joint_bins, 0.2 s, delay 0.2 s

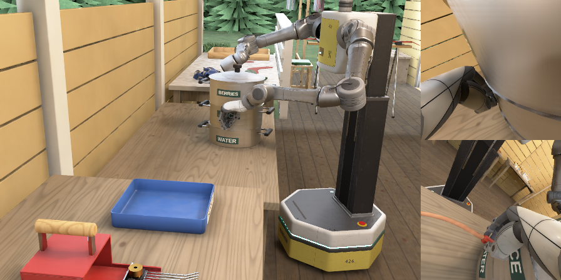R joints 64 34 -70 100 105 -71 -82, 511 4 116, 8 12 -99, -85 52 -1, 12, tips 16 35 133, 27 63 136, 8 63 135, -11 46 60. L joints 25 57 -40 106 53 -35 28, 656 269 113, 10 -33 -94, -91 34 -22, 0, tips 18 -46 134, 23 -58 135, 6 -54 135, -11 -55 131. Torso joints 725. Base. Camera 1006 2088 660, -14 -94 -32, -99 14 2

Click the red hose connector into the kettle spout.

128 128 128 129 128 128 128 0 128 128 128 128 128 128 128 128 128 128 128 128 129 129 128 127 130 129 126 0 128 128 128 128 128 128 128 128 128 128 128 128 128 128 128 128
